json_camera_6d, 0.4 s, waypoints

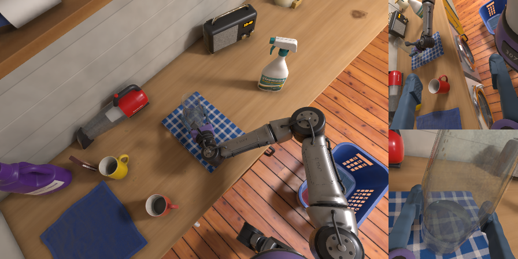R -3 -63 900, -33 -74 59, 93 -37 5, 82. L -55 393 413, 53 -40 75, 63 77 -3, 100. Camera 897, -10 -36 -93
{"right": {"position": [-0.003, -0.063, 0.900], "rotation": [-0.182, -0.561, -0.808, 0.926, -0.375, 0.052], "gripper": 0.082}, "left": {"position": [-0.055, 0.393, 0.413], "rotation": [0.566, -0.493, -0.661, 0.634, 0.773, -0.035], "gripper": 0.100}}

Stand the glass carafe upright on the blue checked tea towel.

{"right": {"position": [-0.001, -0.061, 0.903], "rotation": [-0.183, -0.561, -0.807, 0.925, -0.375, 0.051], "gripper": 0.060}, "left": {"position": [-0.055, 0.394, 0.412], "rotation": [0.566, -0.492, -0.661, 0.634, 0.773, -0.033], "gripper": 0.100}}
